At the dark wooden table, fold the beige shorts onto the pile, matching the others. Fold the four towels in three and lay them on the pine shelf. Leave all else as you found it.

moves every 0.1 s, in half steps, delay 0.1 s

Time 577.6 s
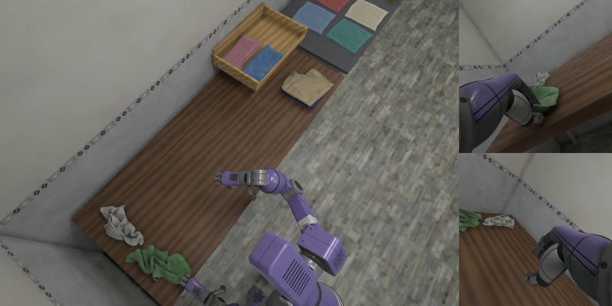C566 R498817350474597505406474520040t515519624i521574625m504574625r487575621e583831348 L452888249452581533567558455008t515466625i521441626m504444626r488440622e554874184

L500502500t500495500i500506500r500506500e490498490
Lt500494500i500506500m500506500r500506500e492496486
Lt500493499i500507498r500506500
L502502499499500498500t500492499m500503499r500506500e493498488
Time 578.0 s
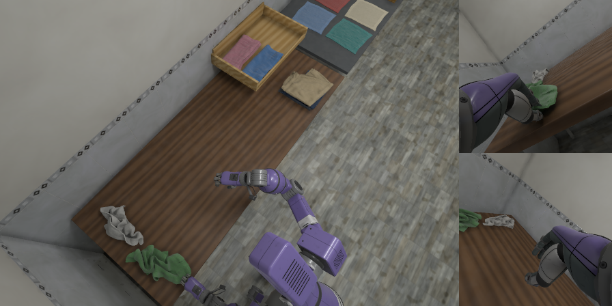C566 R498817350474597505406474520040t515519624i521574625m504574625r487575621e583831348 L452889249454583531569556453000t515464626i521447626m504449627r488449622e552874182

L502502499t502482494i499510496m500506496e490498485
Lt503470488i498515494m500509495e493498488
L500502500t505462482i498519491m501512493
Le497498492
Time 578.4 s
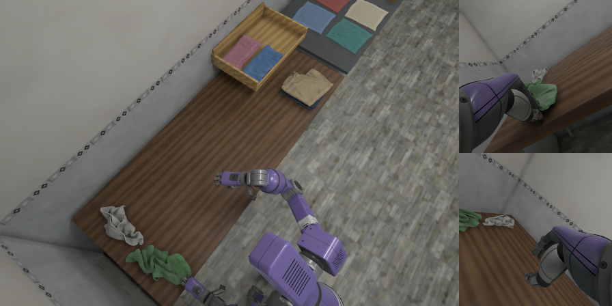C566 R498817350474597505405474520040t515519624i521574625m504574625r487575621e583831348 L452889249455584531569555453000t514462626i523452625m503450626r488453622e551873180

Li496518491
hold
hold
L498490501
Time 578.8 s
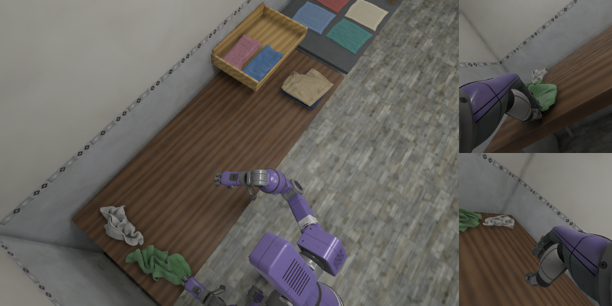C566 R498817350474597505406474520040t515519624i521574625m504574625r487575621e583831348 L452889249455584531569555453000t513461625i521451625m506451626r488454622e550873179

L497480502500502500500e480498485
L495476504500504500500e471496477
L495478504e472496481
L497476505500504500500e477498487
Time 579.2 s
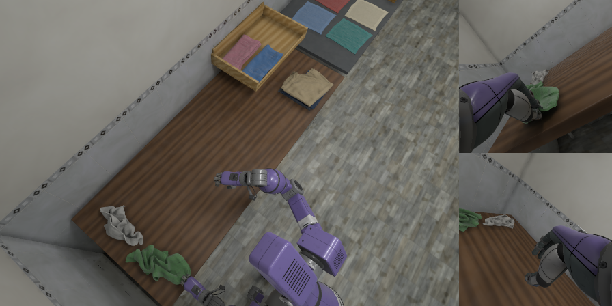C566 R498817350474597505405474520040t515519624i521574625m504574625r487575621e583831348 L452885249455584531568555452000t514461625i522451625m506450626r488454622e545873176

L497474505500504500500
L492462509501506502500
L488446514502510503500
L486442518502512503500
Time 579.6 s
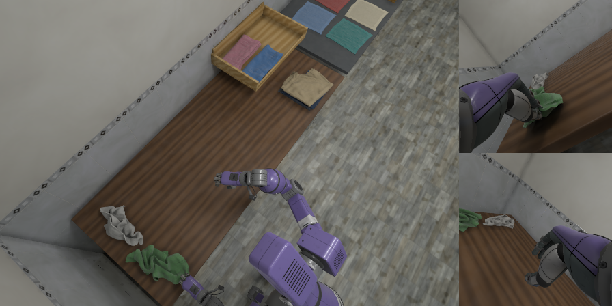C566 R498817350474597505406474520040t515519624i521574625m504574625r487575621e583831348 L451879251456583533567555450000t514461625i522451625m506450626r488454622e541873174

L488440520502512503500
L488440520504512502500
L488444517504512502500
L493466511502508503500
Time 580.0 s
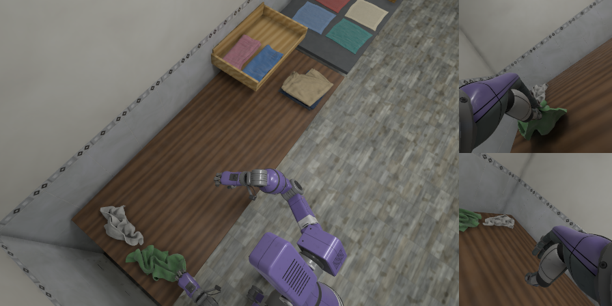C566 R498817350474597505406474520040t515519624i521574625m504574625r487575621e583831348 L448865256458581540560558445000t513461625i522451625m506450626r488454622e525871172

hold
L500500500
hold
hold
hold
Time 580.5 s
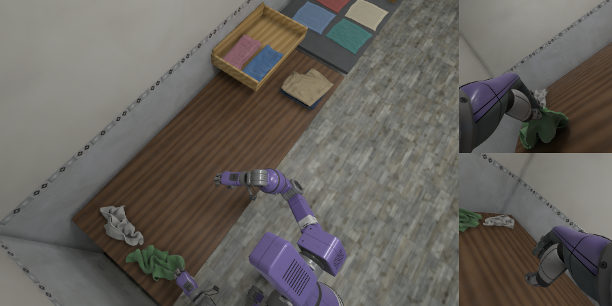C566 R498817350474597505405474520040t515519624i521574625m504574625r487575621e583831348 L447862257458581541558559444000t513461625i522451625m506450626r488454622e524870172

R499506493501500504500t500495500i500505500m500505500r500505500 L493474508500502500500
R499514486502498509500 L485448517501502502500
R499516483502498509500 L483438521502502503500
R500516484502500509500 L485442520502504503500
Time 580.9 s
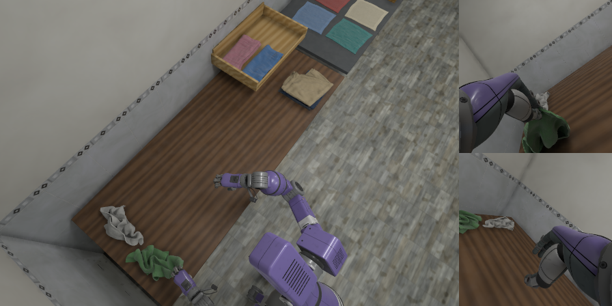C566 R497819348470595506407469519049t515515624i521579625m504579625r487579621e585835347 L445853260457580542557560444000t513461625i522451625m506450626r488454622e516869175

R499516483502500509500 L485438520
R499516483500498510500 L485438520501504502500
R500516484500498510500 L484440518504504502500
R500516484503498510500 L484442518
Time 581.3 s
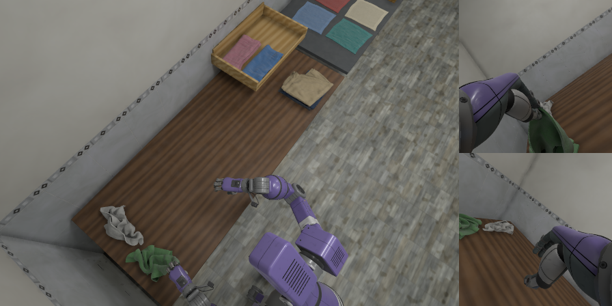C566 R497822344464593506409463518049t515515624i521579625m504579625r487580621e588839345 L442841263457579544554561443000t513461625i522451625m506450626r488454622e506867179

R499516483503498510500 L485440520502502503500
R499514483502498509500 L486442518502504503500
R499516483502498509500 L484440518502504503500
R499516483502498509500 L485440520
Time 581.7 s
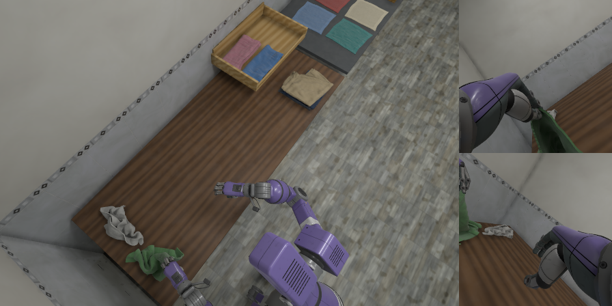C566 R497826340456589508412455515049t515515624i521579625m504579625r487580621e592845342 L438826268457577547552564443000t513461625i522451625m506450626r488454622e491860186

R498514484502498509500 L493442521504504502500
R496514482500498510500 L500442523504506502500
R495514484501498507500 L503444523501504502500
R495516484501498507500 L503442523502504503500e464470541
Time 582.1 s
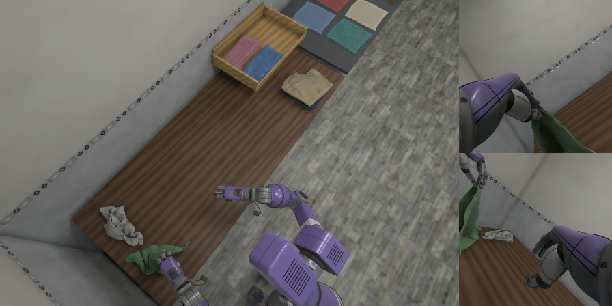C566 R496829336450586508415449514049t515515624i521579625m504579625r487580621e595850338 L437813273457576549549565443000t513461625i522451625m506450626r488454622e482853193

R493516485501498507500 L503444523504504502500e468470540
R493514485501498507500 L504444525504506502500e470466536
R495514484502498509500 L504442525e470460536
R495516484502498509500 L503446523501504502500e472462535
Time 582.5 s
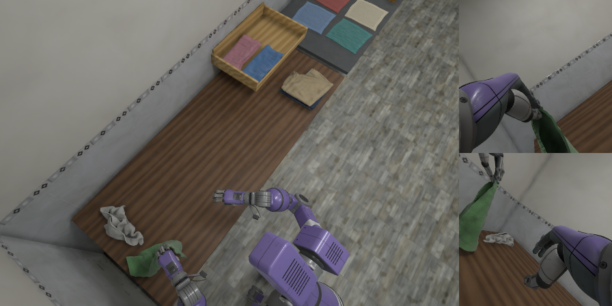C566 R494831333446584508417445512049t515515624i521579625m504579625r487580621e596853336 L438802278458574552547567442000t513461625i522451625m506450626r488454622e476848200

R495516484501498507500 L503444523502506503500
R493514485501498507500 L503444523502506503500
R495514484502498509500 L503442523504504502500
R495516484502498509500 L504442525504504502500
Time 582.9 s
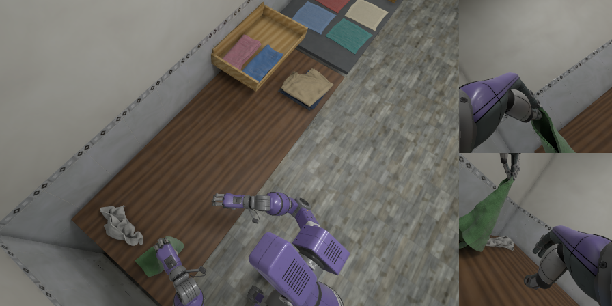C566 R493834330441580508421440511049t515515624i521579625m504579625r487580621e598857332 L438790283459573555544569442000t513462625i522451625m506450626r488454622e470839207

R493516485501496507500 L503444523502504503500
R492516483501496507500 L503444523501504502500
R495514484501498507500 L503444523501506502500
R496514485501498507500 L503448523504506502500
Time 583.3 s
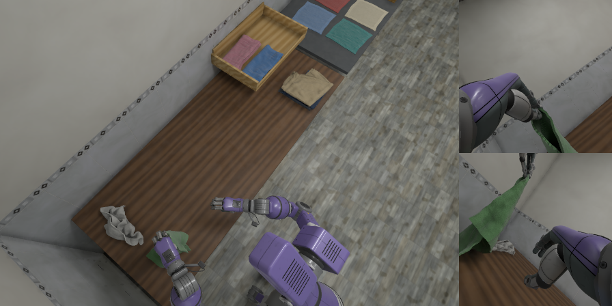C566 R491838326436576507424435508049t515515624i521579625m504579625r487580621e600861327 L439777289460572557541570441000t513462625i522451625m506450626r488454622e466829215

R497508490 L501468514
R498504497500500503500 L501488504501500502500
hold
hold
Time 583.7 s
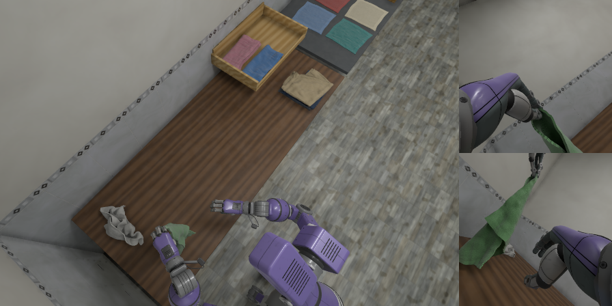C566 R490839325433574507426433508049t515515624i521579625m504579625r487580621e601863324 L439772291460571559539571441000t513461625i522451625m506450626r488454622e465823219

hold
hold
hold
hold
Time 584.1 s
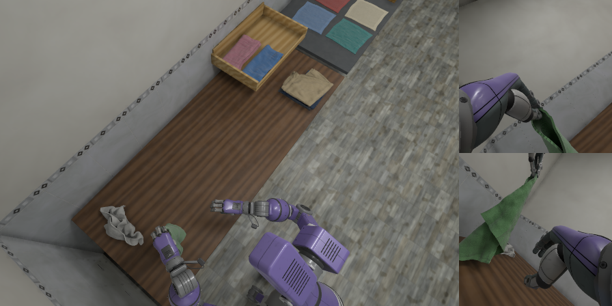C566 R490839325433574507426433508049t515515624i521579625m504579625r487580621e601863324 L439772291460570559539571442000t513462625i522451625m506450626r488454622e465823219

hold
hold
hold
hold
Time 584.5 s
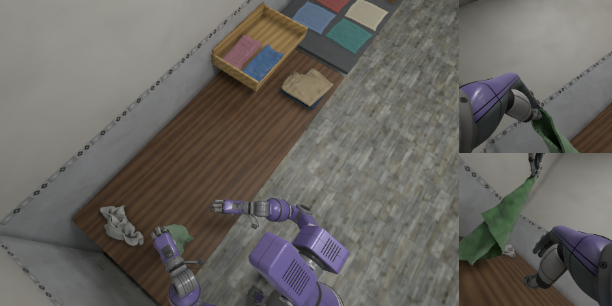C566 R490839325433574507426433508049t515515624i521579625m504579625r487580621e601863324 L439772291460570559539571442000t513462625i522451625m506450626r488454622e465823219

hold
hold
hold
hold
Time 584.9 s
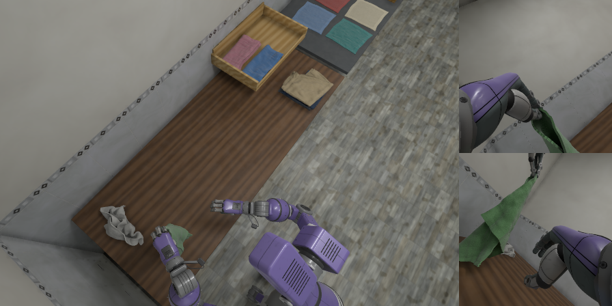C566 R490839325433574507426433508049t515515624i521579625m504579625r487580621e601863324 L439772291460570559539571442000t513462625i522451625m506450626r488454622e465823219

hold
hold
hold
hold
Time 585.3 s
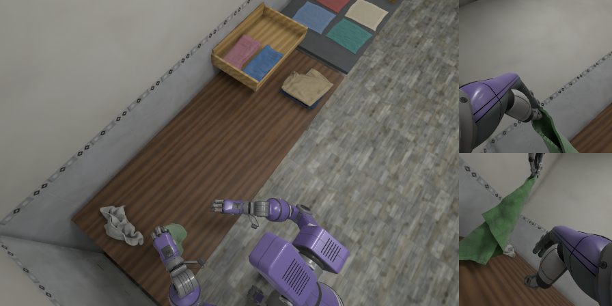C566 R490839325433574507426433508049t515515624i521579625m504579625r487580621e601863324 L439772291460570559539571442000t513462625i522451625m506450626r488454622e465823219

hold
hold
hold
hold
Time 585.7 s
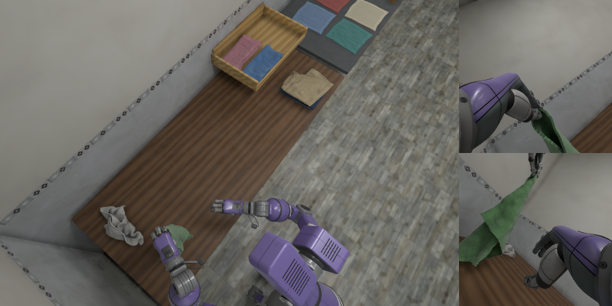C566 R490839325433574507426433508049t515515624i521579625m504579625r487580621e601863324 L439772291460570559539571442000t513461625i522451625m506450626r488454622e465823219

hold
hold
hold
hold
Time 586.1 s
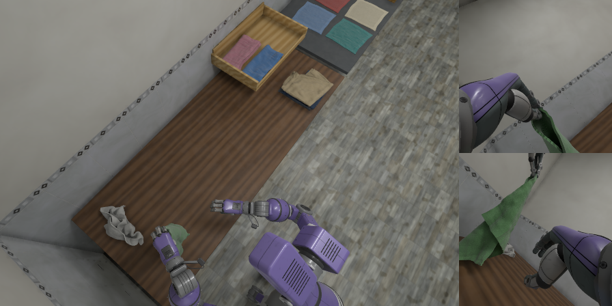C566 R490839325433574507426433508049t515515624i521579625m504579625r487580621e601863324 L439772291460570559539571442000t513461625i522451625m506450626r488454622e465823219

hold
hold
hold
hold
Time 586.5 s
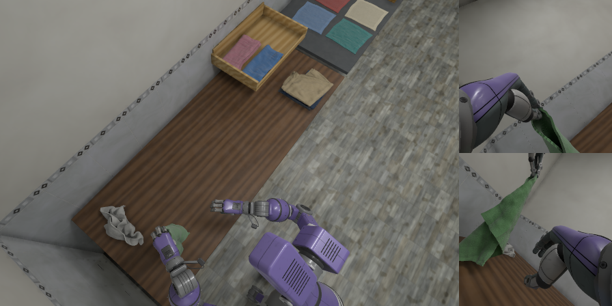C566 R490839325433574507426433508049t515515624i521579625m504579625r487580621e601863324 L439772291460570559539571442000t513462625i522451625m506450626r488454622e465823219

hold
hold
hold
hold
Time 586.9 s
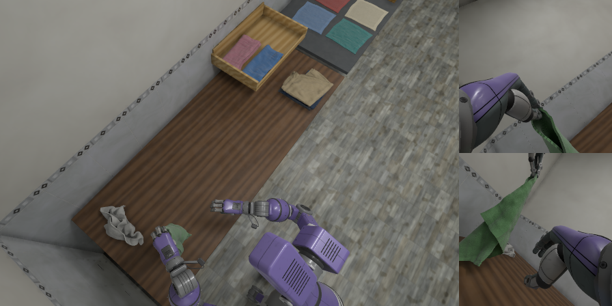C566 R490839325433574507426433508049t515515624i521579625m504579625r487580621e601863324 L439772291460570559539571442000t513462625i522451625m506450626r488454622e465823219

hold
hold
hold
hold
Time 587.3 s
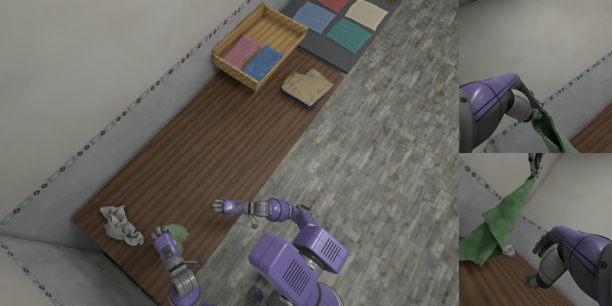C566 R490839325433574507426433508049t515515624i521579625m504579625r487580621e601863324 L439772291460570559539571442000t513461625i522451625m506450626r488454622e465823219

hold
hold
hold
hold
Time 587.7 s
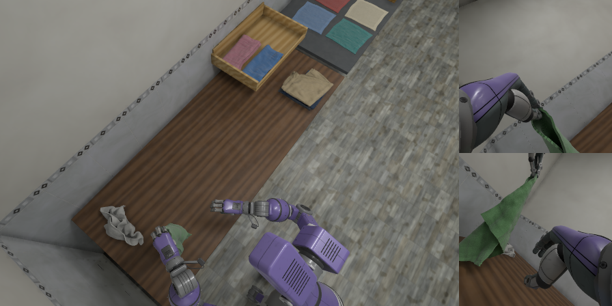C566 R490839325433574507426433508049t515515624i521579625m504579625r487580621e601863324 L439772291460570559539571442000t513461625i522451625m506450626r488454622e465823219

hold
hold
hold
hold
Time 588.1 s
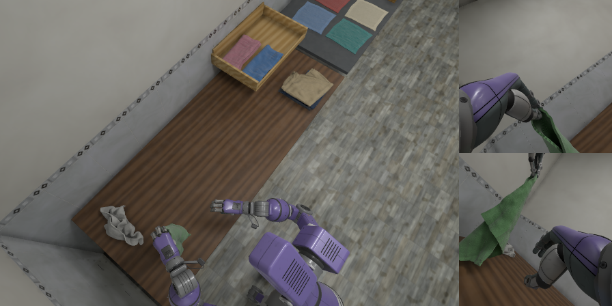C566 R490839325433574507426433508049t515515624i521579625m504579625r487580621e601863324 L439772291460570559539571442000t513461625i522451625m506450626r488454622e465823219

hold
hold
hold
hold
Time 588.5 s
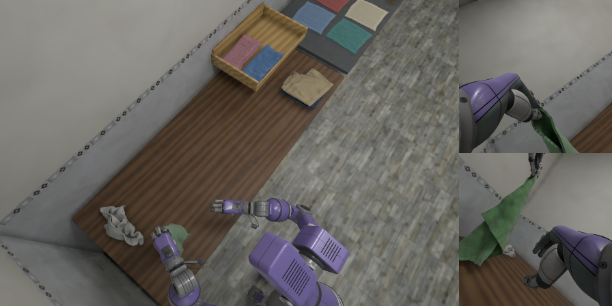C566 R490839325433574507426433508049t515515624i521579625m504579625r487580621e601863324 L439772291460570559539571442000t513462625i522451625m506450626r488454622e465823219

hold
hold
hold
hold
hold
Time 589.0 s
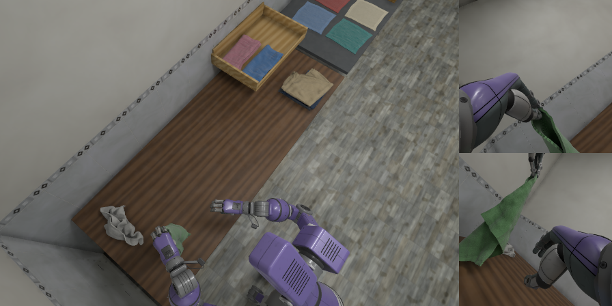C566 R490839325433574507426433508049t515515624i521579625m504579625r487580621e601863324 L439772291460570559539571442000t513461625i522451625m506450626r488454622e465823219

hold
hold
hold
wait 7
R499498498491506505500t500497500i500503500m500503500r500503500 L502500509500496500500
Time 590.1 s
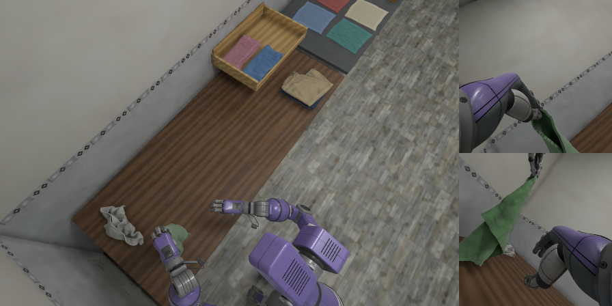C566 R490839325433574507426433508049t515515624i521579625m504579625r487580621e601863324 L439772291460570559539571442000t513461625i522451625m506450626r488454622e465823219

R498496497480512510500 L504500518500490500500
R496496498476514511500t500497500 L506498523501488502500
R496498495476516511500 L505498522501488502500
R496498495479516512500 L506498521501488502500
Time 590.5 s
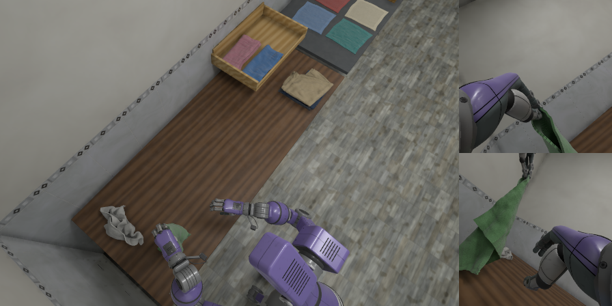C566 R490839324429571503431431521055t515512624i521582625m504582625r487582621e600867318 L440772294457570557542571444000t513461625i522451625m506450626r488454622e466823222

R496496495479514512500 L506498521501488502500
R496496495477514513500 L506498521501488502500
R496498495476514511500 L505500522501488502500
R496498495477514510500e484514451 L505500522501488502500
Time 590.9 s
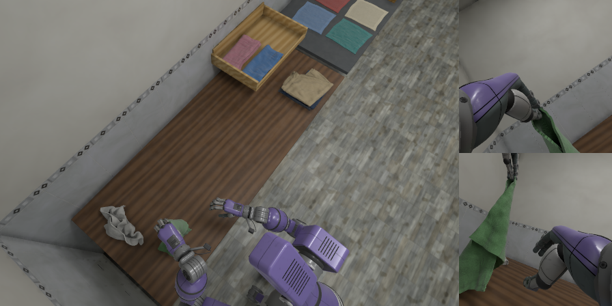C566 R489838323423564499441430541055t515511624i521582625m504582625r487582621e596873306 L441771299451569553547572449000t513461625i522451625m506450626r488454622e467822227

R496498495479514512500e492510463 L506498521501490502500
R495498494479514512500e494508467 L506498521501490502500
R495496494477516510500e491506466 L505500522501488502500
R496496495476516511500e491506466 L505500522501488502500
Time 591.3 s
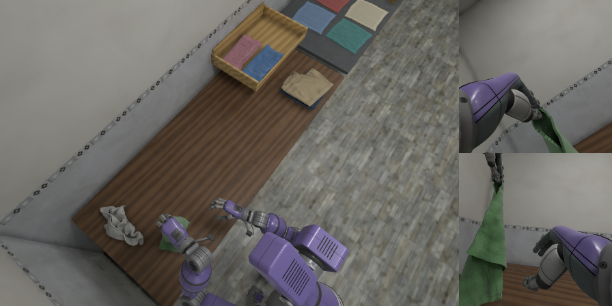C566 R487837322417556497454435561055t515511624i521582625m504582625r487582621e593876295 L442771304445568549551573454000t513461625i522451625m506451626r488454622e469820233

R496498495477514513500e491506466 L503500520501488502500
R495498494479514512500e488506466 L506498521500488503500
R495498494477514510500e488504466 L506498521501488502500
R495498494477514510500e487502464 L505500522501488502500
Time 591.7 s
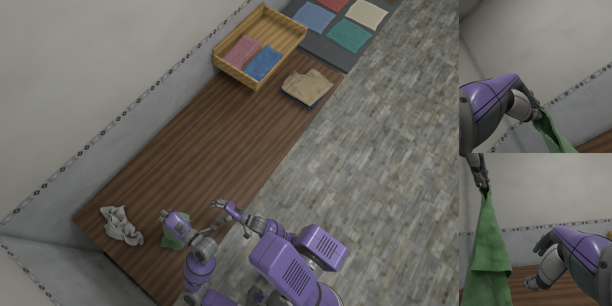C566 R486836321413549498466443575055t515511624i521582625m504582625r487582621e591877289 L442771308441567544553574459000t513461625i522451625m506451626r488454622e470819236

R496498495477514513500e487502464 L505498522501488502500e504484515
R496498495477514513500e487502467 L505498522501490502500e500480510
R495496494477514510500e485500468 L505498519501488502500e501480512
R495496494477514510500e482498468 L506500521501488502500e506484518
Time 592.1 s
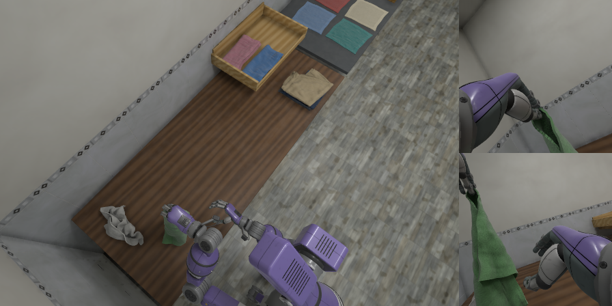C566 R485835320408540499479455587055t515511624i521582625m504582625r487582621e588877281 L443771313436566539556575465000t514461625i522451625m506451626r488454622e471815240

R495498494479514512500e485498468 L505500522501490502500
R495498494477514513500e485496471 L505498522501490502500
R495496494476514511500e485496474 L505498522501488502500
R495498494476516511500e481494476 L505500522501488502500
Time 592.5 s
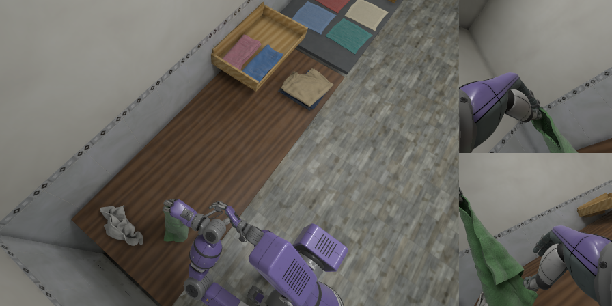C566 R484834318405531503494472596055t515511624i521582625m504582625r487582621e584876273 L444770318432565534558576471000t514461625i522451625m506451625r488454622e474812246

R495498494477516510500e483496478 L505500522501488502500
R494496492479514512500e482494481 L506498523501488502500
R495496494479512512500e483494485 L505498519501490502500
R498498497485508507500e488498491 L504498512501494502500
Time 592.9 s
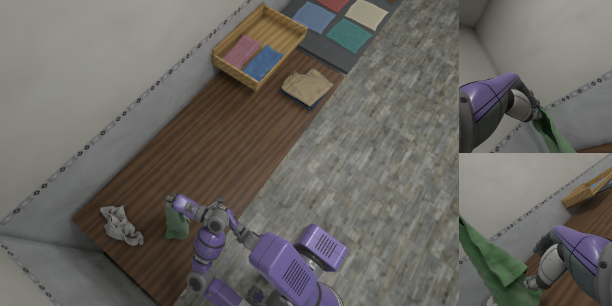C566 R483833317403524510507489599055t515511624i521582625m504582625r487582621e580875269 L445770323429564528560577477000t514461625i522451625m506451625r488454622e477809251

hold
L500500500
hold
hold
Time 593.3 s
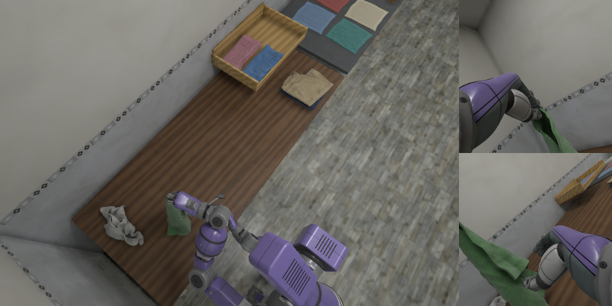C566 R482833317403523511509493599055t515511624i521582625m504582625r487582621e579875268 L445770324428564527560577478000t514461625i522451625m506451625r488454622e477809251

hold
hold
hold
hold
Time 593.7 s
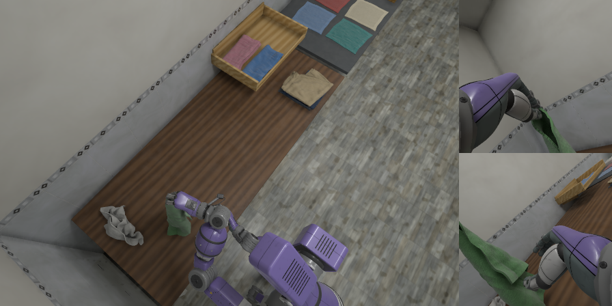C566 R482833317403523511509493599055t515511624i521582625m504582625r487582621e579875269 L445770323428564527560577478000t514461625i522451625m506451625r488454622e477809251

hold
hold
hold
hold
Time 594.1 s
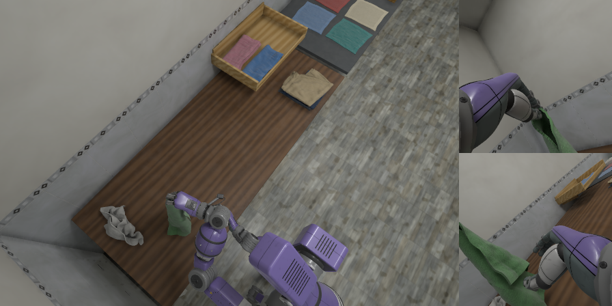C566 R482833317403523511509493599055t515511624i521582625m504582625r487582621e579875269 L445770323428564527560577478000t514461625i522451625m506451625r488454622e477809251

hold
hold
hold
hold
